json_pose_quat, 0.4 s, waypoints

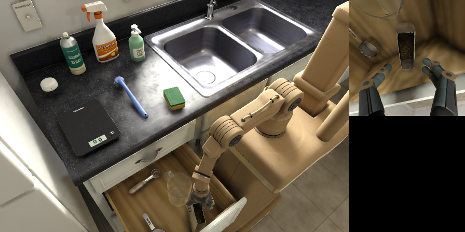R 366 25 215, 6 15 -99, -91 41 0, 60, tips 0 -38 122, 10 37 123, -10 37 123. Camera 656 240 1224, -37 -51 -78, -82 58 1
{"arm": {"position": [0.366, 0.025, 0.215], "rotation": [0.066, -0.543, 0.836, 0.045], "gripper": 0.060, "thumb": [0.000, -0.038, 0.122], "index": [0.010, 0.037, 0.123], "middle": [-0.010, 0.037, 0.123]}}

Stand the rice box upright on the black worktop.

{"arm": {"position": [0.364, 0.022, 0.161], "rotation": [0.067, -0.544, 0.835, 0.044], "gripper": 0.057, "thumb": [0.000, -0.035, 0.122], "index": [0.010, 0.034, 0.123], "middle": [-0.010, 0.034, 0.123]}}
